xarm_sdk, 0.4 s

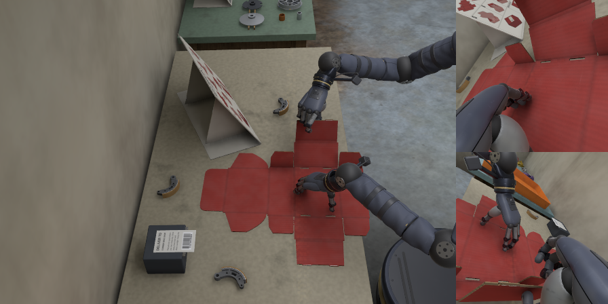R 559 -140 132, 11 23 -97, 42 87 26, 30, tips 16 16 107, 16 78 108, 6 43 74, -10 40 66, -21 39 60. L 546 51 15, 3 -1 -100, -71 70 -3, 96, tips 15 10 123, 21 -106 124, 4 -106 125, -13 -107 122, -28 -104 102. Base. Camera 666 1131 1251, 10 -72 -69, -100 -7 -7
right.set_servo_cartesian([558.6, -139.8, 131.5, 165.2, 0.2, 154.2])
right.set_gripper_position(263)
right.move_thumb(15.8, 15.9, 107.2)
right.move_index(16.1, 77.6, 107.7)
right.move_middle(6.0, 43.5, 74.4)
right.move_ring(-9.9, 40.1, 66.3)
right.move_little(-21.3, 39.0, 59.8)
left.set_servo_cartesian([545.7, 51.2, 15.4, -178.4, 0.6, -134.6])
left.set_gripper_position(850)
left.move_thumb(15.4, 9.9, 122.8)
left.move_index(21.1, -105.9, 124.1)
left.move_middle(4.0, -106.3, 125.5)
left.move_ring(-12.5, -106.9, 121.5)
left.move_little(-28.1, -104.4, 102.2)
base.move(0.0, 0.0, 0.0)

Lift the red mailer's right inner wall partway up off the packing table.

right.set_servo_cartesian([561.9, -56.9, 148.2, 165.2, -0.1, 154.2])
right.set_gripper_position(257)
right.move_thumb(16.3, 16.3, 106.8)
right.move_index(16.0, 77.8, 107.4)
right.move_middle(6.0, 43.2, 74.6)
right.move_ring(-10.0, 40.5, 66.4)
right.move_little(-20.7, 38.7, 59.2)
left.set_servo_cartesian([543.5, 51.7, 1.8, -180.2, 0.0, -134.7])
left.move_thumb(17.4, 7.6, 123.9)
left.move_index(21.1, -105.7, 124.2)
left.move_middle(4.2, -108.4, 126.0)
